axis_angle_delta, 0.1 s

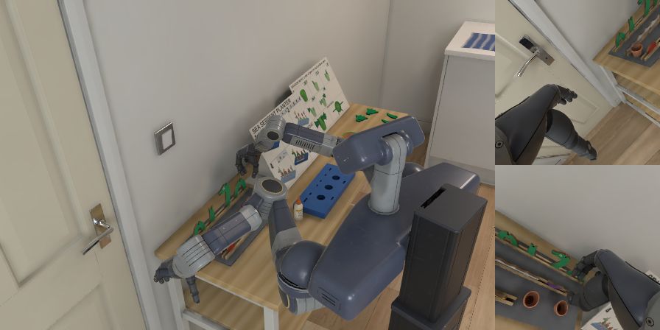R 659 -153 950, -1 0 -100, 98 17 -1, 29, tips 15 24 124, 24 67 125, 6 68 126, -10 40 66, -21 39 59. L 398 340 950, 0 0 -100, -100 0 0, 96, tips 15 12 123, 21 -106 124, 4 -106 125, -13 -107 122, -28 -104 102. Base. Camera -373 765 1891, 63 -55 -55, -69 -72 -5

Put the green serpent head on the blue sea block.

right position: 4.3 2.2 -1.9; rotation: -0.07 -0.16 0.98 2.6; gripper: 2.5; thumb: 0.0 0.4 0.0; index: 0.0 -0.2 0.0; middle: 0.0 -0.2 0.0; ring: 0.0 0.0 0.0; little: 0.0 0.0 0.0
left position: 0.0 0.0 0.0; rotation: -0.94 0.29 -0.19 0.1
base: 0.0 0.0 0.0
